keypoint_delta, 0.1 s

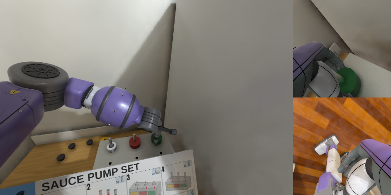R 187 860 -250, -28 50 82, -23 79 -57, 30, tips 15 25 124, 21 69 125, 4 69 126, -12 70 122. L 49 406 354, 0 100 0, -25 0 -97, 48, tips 18 -14 125, 24 -79 125, 6 -76 125, -10 -40 59. Base. Camera 1332, 0 45 89, 100 0 0

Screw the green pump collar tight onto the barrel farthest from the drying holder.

R500500500502497502500504497t500500500i500500500r500500500 L501500499495500518505500482t497477495i499512498m501511497r500499497 B500500500
